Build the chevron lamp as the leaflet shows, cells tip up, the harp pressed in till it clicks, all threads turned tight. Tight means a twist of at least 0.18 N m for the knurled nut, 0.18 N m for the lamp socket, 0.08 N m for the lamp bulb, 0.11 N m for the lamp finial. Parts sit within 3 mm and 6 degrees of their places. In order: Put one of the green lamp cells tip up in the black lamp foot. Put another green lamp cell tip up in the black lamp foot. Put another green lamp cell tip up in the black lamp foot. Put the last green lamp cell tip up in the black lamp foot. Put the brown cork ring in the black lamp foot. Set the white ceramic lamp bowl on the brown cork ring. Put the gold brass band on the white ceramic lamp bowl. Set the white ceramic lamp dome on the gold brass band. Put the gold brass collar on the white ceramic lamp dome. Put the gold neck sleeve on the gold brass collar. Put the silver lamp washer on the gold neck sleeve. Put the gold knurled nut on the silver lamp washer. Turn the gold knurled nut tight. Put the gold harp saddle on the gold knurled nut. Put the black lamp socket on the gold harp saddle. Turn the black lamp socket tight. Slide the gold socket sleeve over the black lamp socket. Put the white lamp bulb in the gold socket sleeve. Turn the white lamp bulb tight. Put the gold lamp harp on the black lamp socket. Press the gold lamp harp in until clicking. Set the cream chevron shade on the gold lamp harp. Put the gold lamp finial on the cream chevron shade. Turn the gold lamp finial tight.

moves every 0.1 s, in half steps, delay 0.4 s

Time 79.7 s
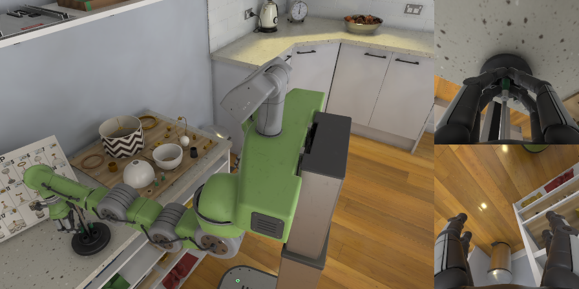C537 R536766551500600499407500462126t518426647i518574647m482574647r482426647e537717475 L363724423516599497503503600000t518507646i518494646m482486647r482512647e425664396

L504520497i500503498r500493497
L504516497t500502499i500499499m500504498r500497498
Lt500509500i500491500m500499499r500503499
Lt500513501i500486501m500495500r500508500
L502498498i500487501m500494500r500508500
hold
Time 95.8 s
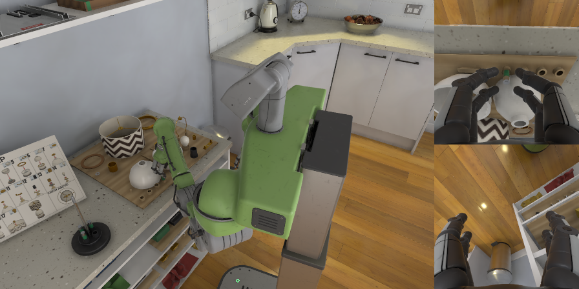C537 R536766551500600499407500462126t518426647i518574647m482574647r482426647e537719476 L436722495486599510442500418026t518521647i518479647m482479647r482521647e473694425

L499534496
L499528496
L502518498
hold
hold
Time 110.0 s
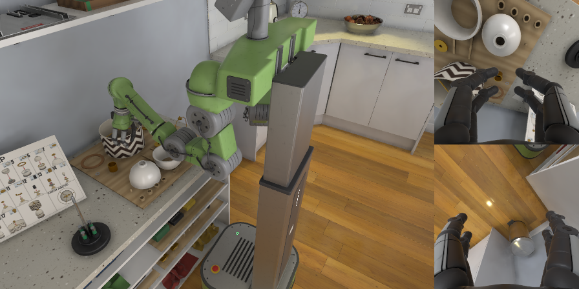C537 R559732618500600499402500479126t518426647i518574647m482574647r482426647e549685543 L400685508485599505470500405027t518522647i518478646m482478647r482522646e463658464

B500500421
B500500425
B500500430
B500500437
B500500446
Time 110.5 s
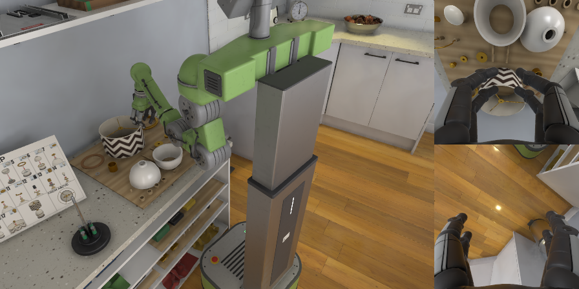C537 R599732605500600499400500507126t518426647i518574647m482574647r482426647e569685536 L415685544487599509444500417027t518522647i518478646m482478647r482522646e464658485

B500500457
B500500468
B500500480
hold
hold
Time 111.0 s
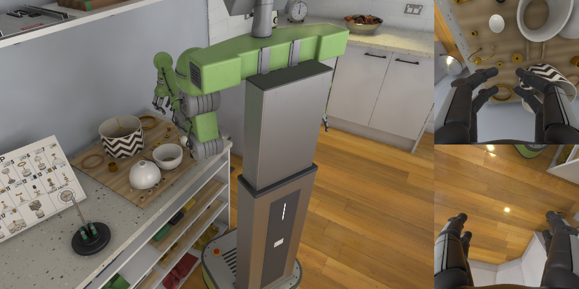C537 R628732587499600500405500530126t518426647i518574647m482574647r482426647e582685527 L435685569489599512427500432027t518522647i518478646m482478647r482522646e468658500

hold
hold
hold
L497500494
L483506485500504500500
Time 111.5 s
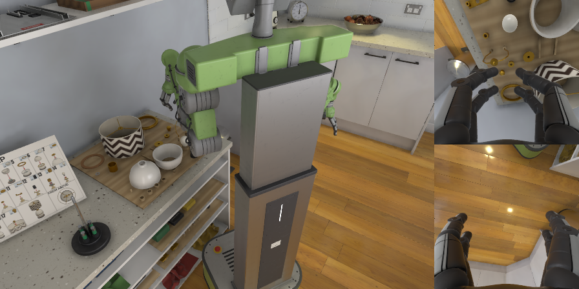C537 R633732582499600500406500535126t518426647i518574647m482574647r482426647e584685526 L440685574490599512424500436027t518522647i518478646m482478647r482522646e469658502

L466512471500508500500
L450518458498514498500
L438524448498518498500
L422534437498526498500
L412540428496532499500
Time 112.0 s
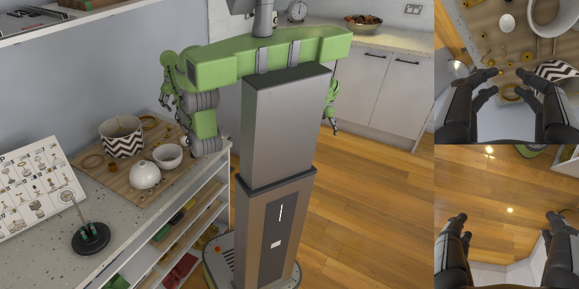C537 R633732582499600500406500534126t518426647i518574647m482574647r482426647e584685526 L437686571490599513422500438027t518522647i518478646m482478647r482522646e469660500

L419538431496532499500
L433530441496528499500
L448524450496524499500
L453520452496524501500
L442528439496530501500
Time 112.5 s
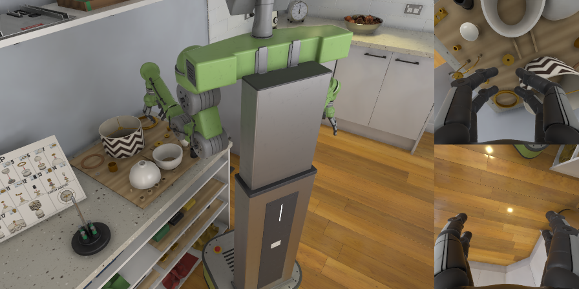C537 R633731582499600500406500534126t518426647i518574647m482574647r482426647e584685526 L417695556495599512409501458027t518522647i518478646m482478647r482522646e464663492

L428536426494536501500
L423540422494540499500
L426538430494538501500
L438532448496530501500
L445524465496524503500
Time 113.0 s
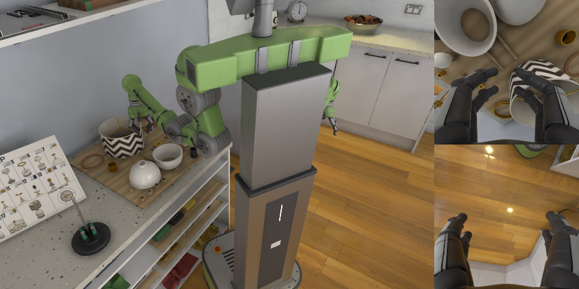C537 R633732582499600500406500534126t518426647i518574647m482574647r482426647e584685526 L402702540499600508401500484027t518522647i518478646m482478647r482522646e459663488

L435526477496526503500
L417534480496530503500
L397542490496532503500
L386546500496532503500
L396540507497526505500
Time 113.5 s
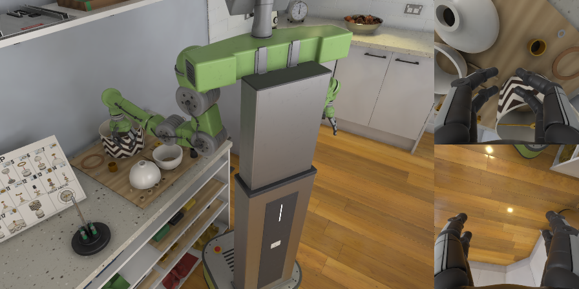C537 R633731582500600500406500534126t518426647i518574647m482574647r482426647e584685526 L384711528501600504401501512027t518522647i518478646m482478647r482522646e449662488

L412534508499520506500
L435530510499514506500
L449528509501508504500
L457526510501506504500
L463524511501504504500
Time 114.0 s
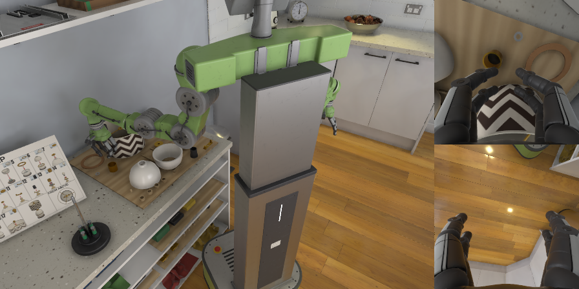C537 R633731582500600500406500534126t518426647i518574647m482574647r482426647e584685526 L358722527502600500407502537027t518522647i518478646m482478647r482522646e427657495

L479516508
hold
hold
L504496499500500502500
hold
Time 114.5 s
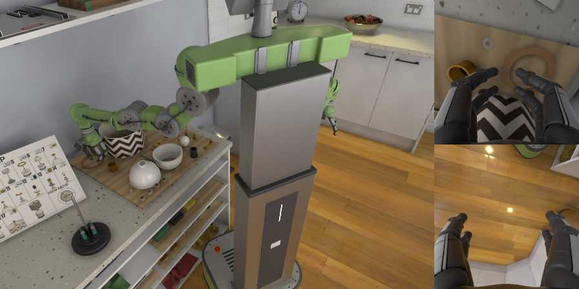C537 R633731582500600500406500534126t518426647i518574647m482574647r482426647e584685526 L347729530501600500409501542027t518522647i518478646m482478647r482522646e416652499

hold
L500498500
hold
L502502500
L504510499
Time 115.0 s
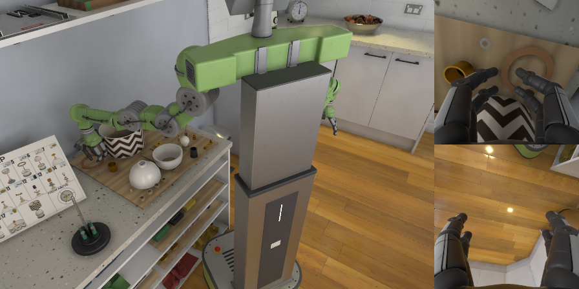C537 R633731582500600500406500535126t518426647i518574647m482574647r482426647e584685526 L347729530500600500409500542027t518522647i518478646m482478647r482522646e416653499

L504518501
L504524499
L502526500
L502522498
L502514500
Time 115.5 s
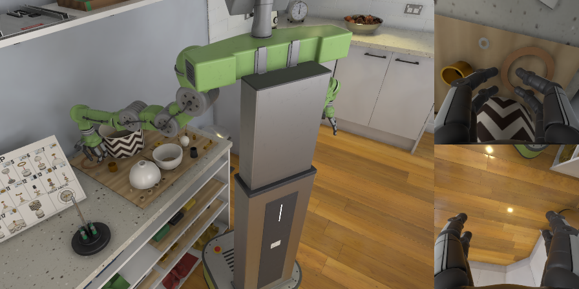C537 R633731582500600500406500534126t518426647i518574647m482574647r482426647e584685526 L347732530500600500409500542027t518522647i518478646m482478647r482522646e416653499

hold
hold
L502498498
hold
Lt500495500i500505500m500505500r500496500
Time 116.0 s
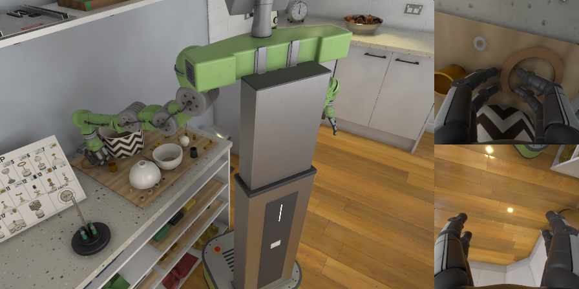C537 R633731582500600500406500534126t518426647i518574647m482574647r482426647e584685526 L348737530500600500409500542027t518522647i518478646m482478647r482522646e415654499

hold
Lt500495500i500505500m500505500r500496500
Lt500495500i500505500m500505500r500496500
Lt500495500i500505500m500505500r500496500
Lt500495500i500505500m500505500r500496500
Lt500495500i500505500m500505500r500496500
Lt500495500i500505500m500505500r500496500
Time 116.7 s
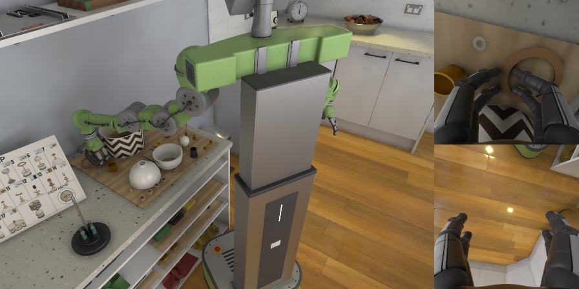C537 R633731582500600500406500534126t518426647i518574647m482574647r482426647e584685526 L347737530500600500409500542016t518516647i518484647m482484647r482517646e416654499

Lt500500499i500500499m500505500r500496500
Li500499500m500505500r500495500
Lt500497499i500504499m500503499r500497499
Lt500492498i500510497m500508496r500492496
Lt500491498i500512496m500510495r500490495
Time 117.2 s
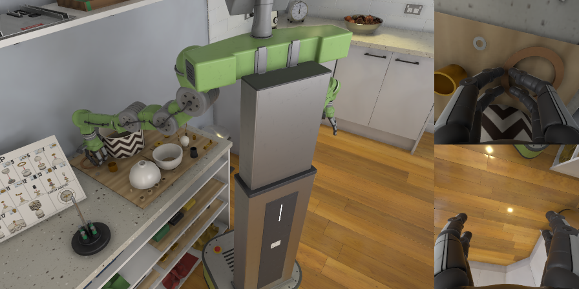C537 R633731582500600500406500534126t518426647i518574647m482574647r482426647e584685526 L347736530500600500409500542004t518509647i518489647m482490647r482513647e415654499

Lt500493497
hold
hold
L502490498
L504474499
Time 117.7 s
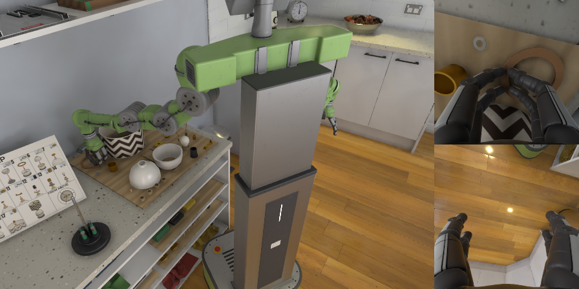C537 R633731582500600500406500534126t518426647i518574647m482574647r482426647e584685526 L347736530500600500409500542002t518508646i518490647m482491647r482512647e415654499

L502452500
L506434501500502500500
L509406503500504500500
L511386506500506500500e510474500
L514390510500510498500e505472505
Re500500500 L519410513500514498500e505466507
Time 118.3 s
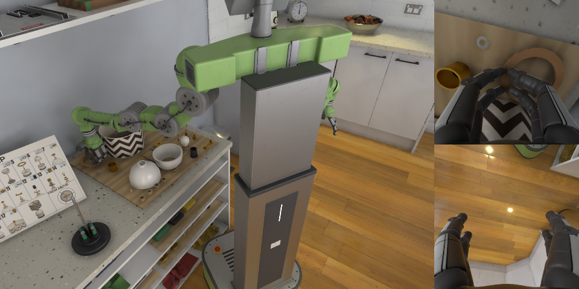C537 R633731582500600500406500534126t518426647i518574647m482574647r482426647e584685526 L348730530500600500409500542002t518508646i518490647m482491647r482512647e417653499

L524434520500522498500
L534456529500534498500
L550472540498556498500
L562486552498574500500e538508520
L569498557500586500500
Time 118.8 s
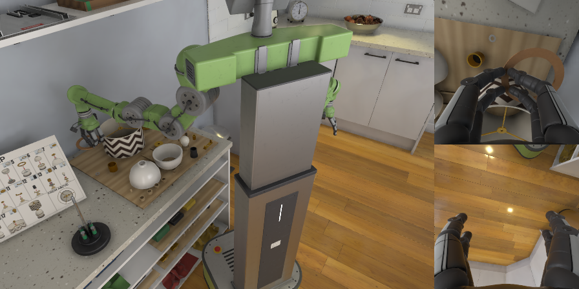C537 R633731582500600500406500535126t518426647i518574647m482574647r482426647e584685526 L351705533499600501413499550002t518508646i518490647m482491647r482512647e421646499

L569510557500586498500
L564514551500574498500
L555518545500558500500
L540520531502536500500
L526520520502520500500
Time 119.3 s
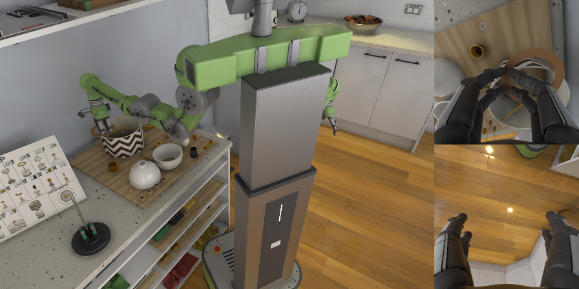C537 R633731582500600500406500534126t518426647i518574647m482574647r482426647e584685526 L365700545499600500457500590002t518508646i518490647m482491647r482512647e431647504

L512520508
L504520501
hold
L500502498500500500500
hold
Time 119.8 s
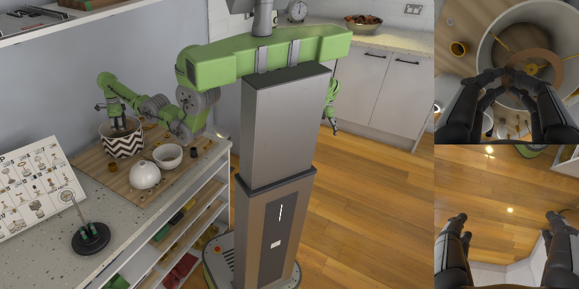C537 R633731582500600500406500534126t518426647i518574647m482574647r482426647e584685526 L376706555499600500495500600002t518508646i518490647m482491647r482512647e436650506

L502500498
Li500510495
Lt500497498i500506497m500505497r500494497
Lt500505500i500497499m500497499r500501499
Lt500510500i500492500m500491500r500506500
Lt500511501i500490501m500490501r500508501
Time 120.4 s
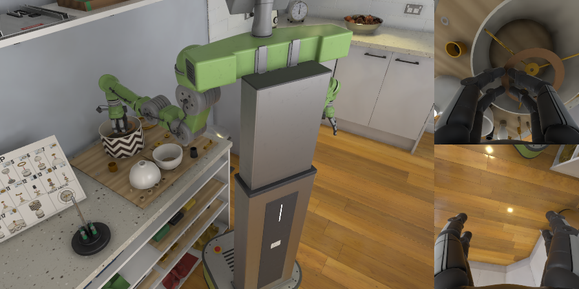C537 R633731582500600500406500534126t518426647i518574647m482574647r482426647e584685526 L376708555499600500495500600002t518508646i518490647m482491647r482512647e436651506

Li500493501r500506501
Li500497500m500497500
hold
hold
Lt500499500
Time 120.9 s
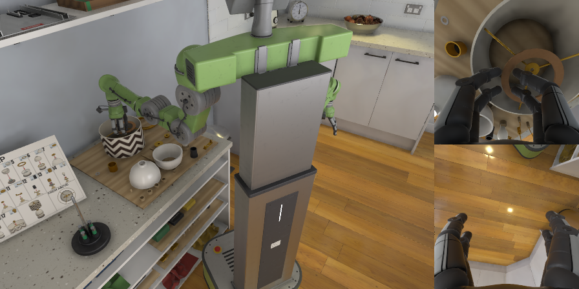C537 R633731582500600500406500534126t518426647i518574647m482574647r482426647e584685526 L376708555500600500495500600021t518519647i518482647m482482647r482518647e436651506

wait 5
L502498498
hold
hold
hold
L502472498
L502450500500498498500t500503500i500498500m500497500r500503500
L498450502501484496500t500508500i500492500m500492500r500508500
L499472504503468491500t500513500i500487500m500487500r500513500
L497486507504452489500t500516500i500483500m500483500r500516500
L495494507504440487500t500517500i500482500m500482500r500518500
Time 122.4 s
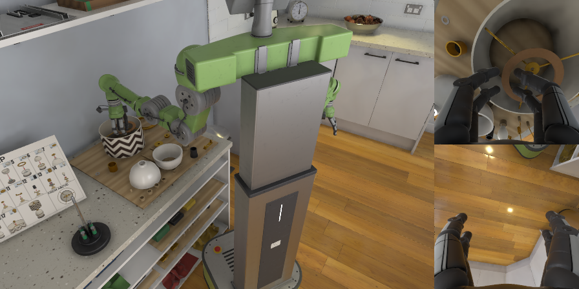C537 R633731582500600500406500534126t518426647i518574647m482574647r482426647e584685526 L376704555499600500494500600022t518519647i518481647m482481647r482519647e436648506

L495498507506436487500t500518500i500481500m500482500r500519500
L497500507508436486500t500518500i500481500m500482500r500519500
L499498504512436488500t500517500i500482500m500481500r500519500
L499498504512436490500t500517499i500482499m500481499r500518499
L501500504513434492500t500516500i500482499m500482499r500518499
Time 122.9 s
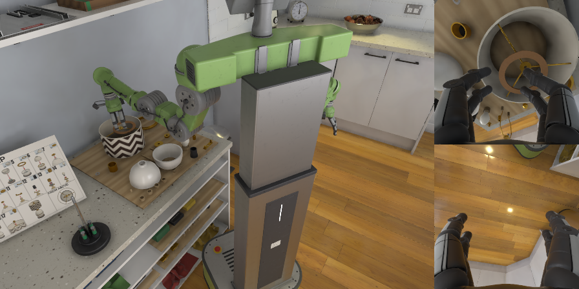C537 R633731582500600500406500534126t518426647i518574647m482574647r482426647e584685526 L376699557508600504457499590063t518540647i518461647m482461647r482539647e431647508

L501500504513434492500t500512500i500486499m500487499r500513499
L501500504515436493500t500507500i500492500
L501500504515436495500m500497500
L501500504516436497500
L501500504516436497500
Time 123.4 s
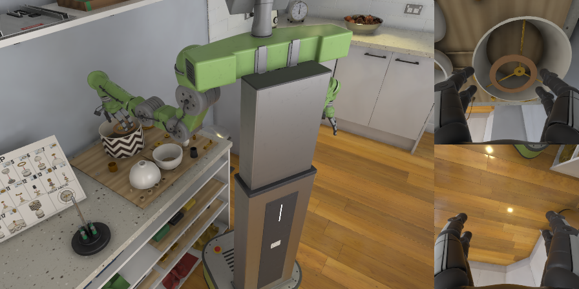C537 R633731582500600500406500535126t518426647i518574647m482574647r482426647e584685526 L375699559510597520414498550121t518568647i518432647m482432647r482568647e431655503

L501500504516436499500
L503500506516434501500
L503500506515434503500
L503502506513438504500
L501500506511446506500
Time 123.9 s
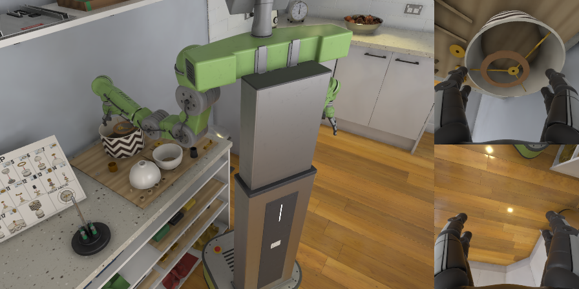C537 R633731582500600500406500534126t518426647i518574647m482574647r482426647e584685526 L375699561496593536400498494126t518573647i518427647m482427646r482573646e438667498

L501500506511454506500
L501502506509454506500
L501502506510450508500
L501500508510442510500
L502502510508438513500
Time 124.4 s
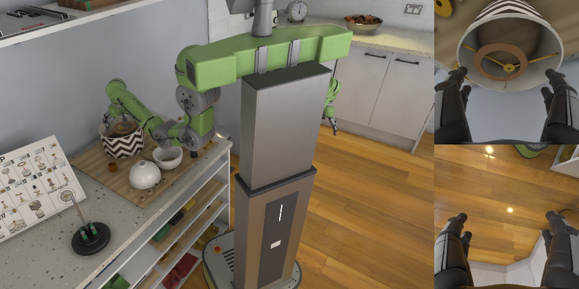C537 R633731582500600500406500534126t518426647i518574647m482574647r482426647e584685526 L374699563472588538418499443126t518573647i518427647m482427646r482573646e448676496

L502502512506436513500
L500502512506440513500
L500500510506450511500
L499500506504464509500
L500500502501480506500
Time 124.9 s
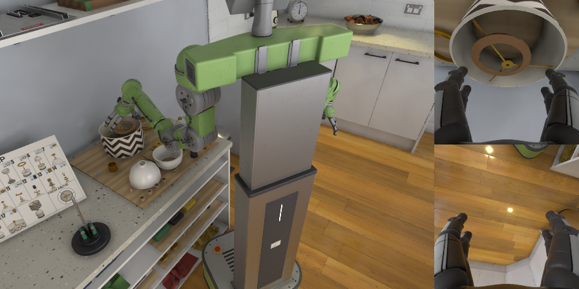C537 R633731582500600500406500534126t518426647i518574647m482574647r482426647e584685526 L374700565448582525455499410126t518573647i518427647m482427646r482573646e455680499

hold
hold
hold
L500506498
L498516498
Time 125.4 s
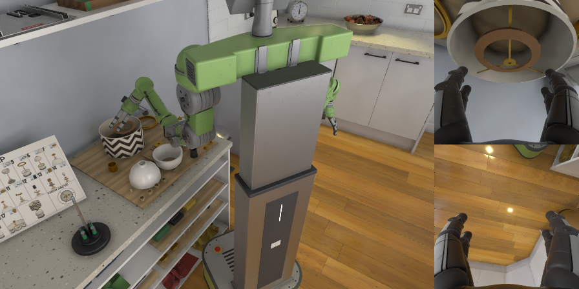C537 R633732582500600500406500534126t518426647i518574647m482574647r482426647e584685526 L373700567436577508488500401126t518573647i518427647m482427646r482573646e456679504

L500524498
L500526498
L500524498
L500520498
hold
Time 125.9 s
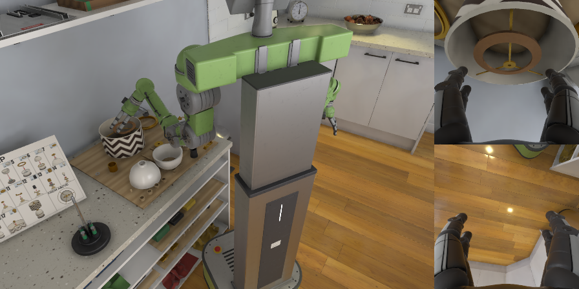C537 R633732582500600500406500534126t518426647i518574647m482574647r482426647e584685526 L373703567436577508488500401126t518573647i518427647m482427646r482573646e456680504

L502504498
L502498498502500500500
Lt500494500i500505500m500506500r500494500
L500498498t500490500i500511500
Lt500496500m500505500r500495500
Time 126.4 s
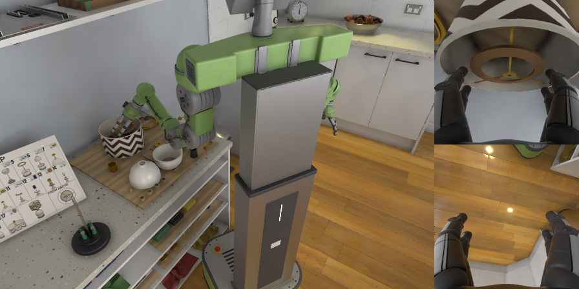C537 R633731582500600500406500534126t518426647i518574647m482574647r482426647e584685526 L373707567436577508488500401126t518573647i518427647m482427646r482573646e457682503

Lt500498500i500503499m500505500r500495500
Li500501500m500505500
Lt500498500
Lm500501500
Lt500497501i500507501m500506501r500493501
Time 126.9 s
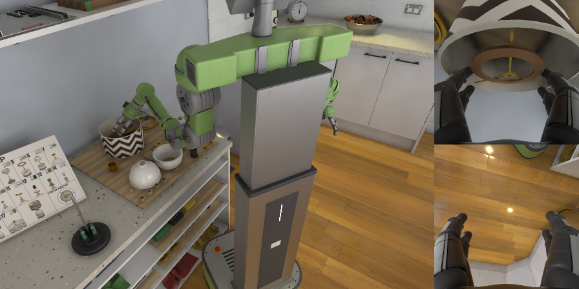C537 R633731582500600500406500534126t518426647i518574647m482574647r482426647e584685526 L373707567436577508488500401113t518566647i518437647m482434647r482565646e457682503

Lt500495501i500512501m500510501r500489501
Li500511501
Lt500493501m500506501r500494501
Lt500494500i500506500m500501500r500499500
Lt500496501i500504501m500498500r500502500
Lt500497500m500496499r500504499
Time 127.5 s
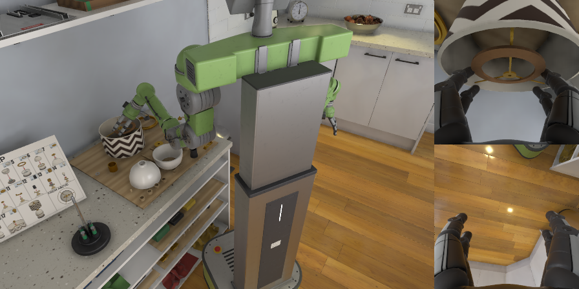C537 R633731582500600500406500534126t518426647i518574647m482574647r482426647e584685526 L373707567436577508488500401109t518565647i518440647m482446647r482554647e457682503

Li500504501
L496488491t500498500i500503500m500496499r500504499
L490468479500498500500m500497500
L486458466r500502500
L484464456500496500500
L482470442500492500500t500499501r500501500
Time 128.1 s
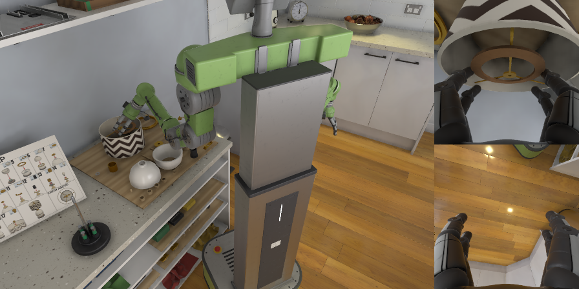C537 R633731582500600500406500534126t518426647i518574647m482574647r482426647e584685526 L373707567436577508488500401110t518564646i518439647m482444647r482556647e457682502

L477470427500490498500
L474466409500488498500
L470458390500482500500
L469456382498478500500
L469460384498478500500m500499500
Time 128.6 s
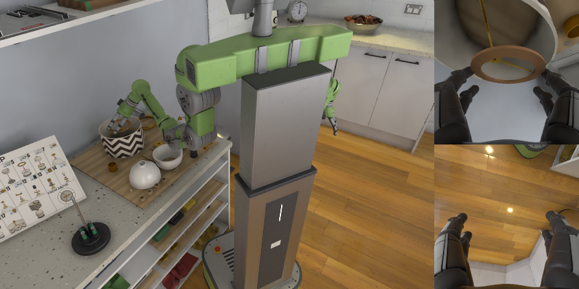C537 R633731582500600500406500534126t518426647i518574647m482574647r482426647e584685526 L369698556436577506492501400110t518565647i518439646m482441647r482558647e455681498

L472466399498480500500
L477474419498484500500
L481478430500484500500
L481478426500484500500t500498500
L480476412498480500500
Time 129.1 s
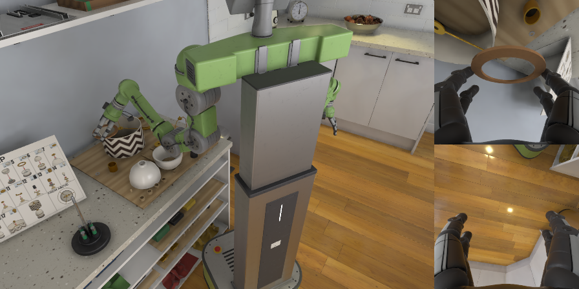C537 R633731582500600500406500534126t518426647i518574647m482574647r482426647e584685526 L362688528436577496507501400110t518565647i518439646m482441647r482558647e453680490

L477474396498476500500
L478474398500476500500
L483478416500482500500
L487482429500484500500
L491484428498484500500
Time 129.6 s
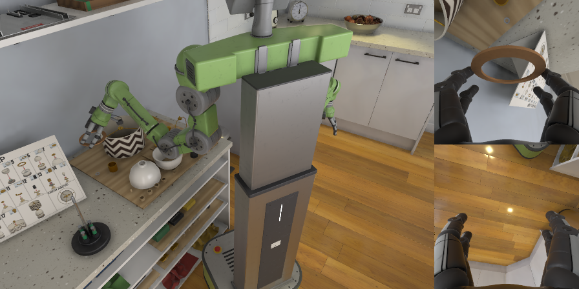C537 R633731582500600500406500534126t518426647i518574647m482574647r482426647e584685526 L356682507437577486523500403110t518565647i518439646m482441647r482558647e450678485

L493482428498484500500
L496482432500484500500
L498482431500484500500
L499482425500484500500
L499482417500484500500
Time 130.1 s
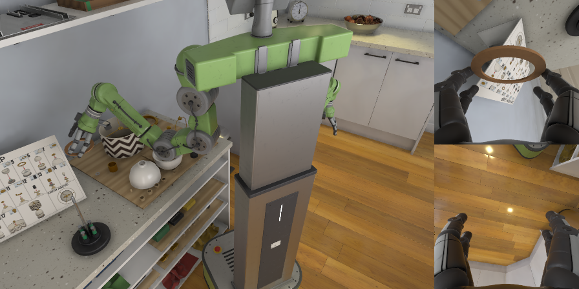C537 R633731582500600500406500534126t518426647i518574647m482574647r482426647e584685526 L352677485441577476538500408110t518565646i518439646m482441647r482558647e447676481

L500480411500482500500
L503482416500484500500
L508486430498486500500
L524492433498488500500
L546496419500486500500
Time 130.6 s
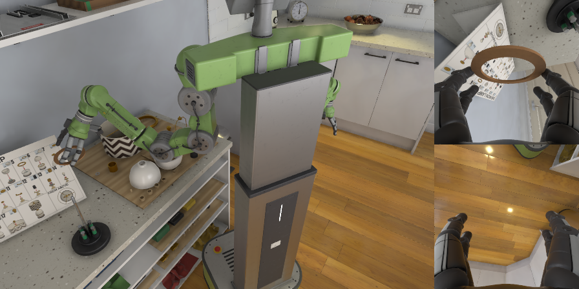C537 R633731582500600500406500534126t518426647i518574647m482574647r482426647e584685526 L352673465445577468551501414110t518565646i518439646m482441647r482558647e444674475

L564498403500486500500
L572500394500486500500
L565502397500488498500
L548504404500490498500
L528522428
